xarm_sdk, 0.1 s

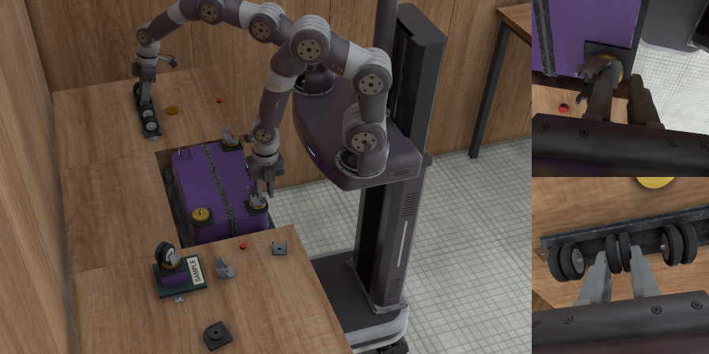R 535 -514 52, 20 0 -98, -1 100 0, 27. L 292 94 71, 2 0 -100, -100 -1 -2, 22. Base. Camera 643 1355 1273, -20 -72 -66, -96 28 -1
right.set_servo_cartesian([535.5, -513.5, 52.3, -179.8, 11.4, -179.3])
right.set_gripper_position(241)
left.set_servo_cartesian([291.6, 93.7, 71.1, -178.7, -0.1, -89.2])
left.set_gripper_position(202)
base.move(0.0, 0.0, 0.0)

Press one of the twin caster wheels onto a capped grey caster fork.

right.set_servo_cartesian([536.6, -513.3, 75.7, -179.7, 11.6, -179.3])
right.set_gripper_position(0)
left.set_servo_cartesian([291.9, 93.3, 83.3, -180.3, -0.1, -89.2])
